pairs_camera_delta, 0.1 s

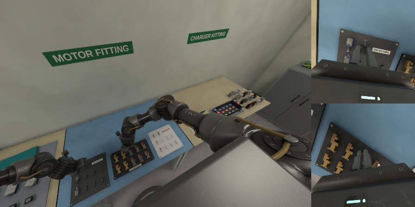R -205 323 754, -22 63 74, 32 -68 67, 6. L -467 399 665, -13 47 87, 90 -32 31, 18. Base. Camera 796, 0 -71 -71

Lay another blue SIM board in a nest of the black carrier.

R: position x=+0 y=+1 z=+2 rotation rx=+0.0 ry=+0.1 rz=+0.2 grip=+15 | L: grip=-2
